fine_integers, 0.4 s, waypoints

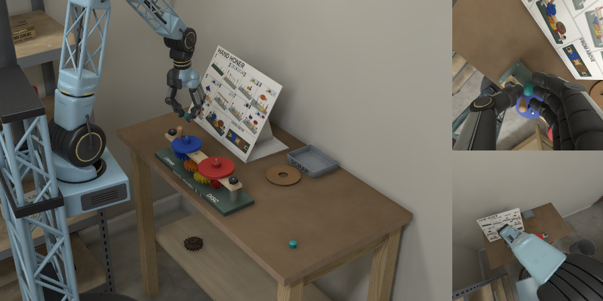R 501 191 171, 4 -1 -100, 78 -62 4, 18, tips 0 -20 175, 30 16 177, 0 21 178, -30 15 177. Base. Camera -333 -1745 1321, 39 76 -53, 89 -46 0
50112,19116,17084,28056,13473,479,1772,0,-1987,17497,3034,1626,17682,0,2115,17837,-3034,1509,17732,0,0,0

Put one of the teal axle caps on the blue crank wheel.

46556,12030,20232,26702,15983,365,272,0,-1553,17347,3034,1459,17712,0,1466,17654,-3034,1365,17690,-9,0,-1
